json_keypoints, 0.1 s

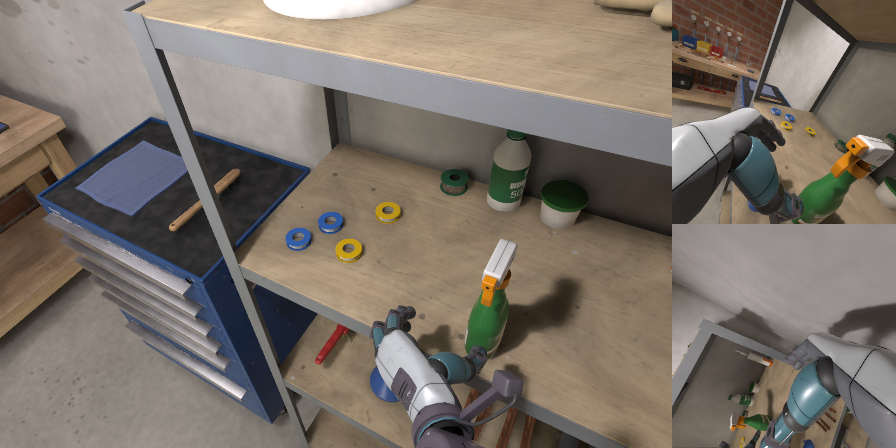R 661 0 295, 1 99 -13, 94 -5 -33, 119, tips 21 -14 152, 30 130 154, 6 130 155. L 613 482 112, 62 54 -57, 66 -75 1, 90, tips 22 -4 153, 30 -114 155, 6 -114 154. Camera 446 154 717, 9 70 -71, 97 -23 -10
{"right": {"points": [659.7, -118.5, 310.9, 595.3, 4.1, 317.7, 726.5, -3.3, 272.2], "thumb": [21.3, -13.5, 151.9], "index": [30.0, 129.5, 153.6], "middle": [5.7, 130.2, 154.5]}, "left": {"points": [539.5, 416.9, 180.6, 649.9, 440.3, 112.2, 577.0, 523.0, 111.6], "thumb": [21.7, -3.6, 152.9], "index": [29.7, -114.0, 154.5], "middle": [5.9, -114.4, 154.4]}}

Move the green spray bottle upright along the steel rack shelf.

{"right": {"points": [660.1, -118.3, 310.6, 595.7, 4.3, 317.5, 726.9, -3.1, 272.0]}, "left": {"points": [568.7, 420.1, 159.9, 675.6, 448.5, 91.4, 608.1, 523.1, 90.8], "thumb": [21.6, -8.3, 152.9], "index": [29.8, -109.1, 154.5], "middle": [5.9, -109.5, 154.4]}}
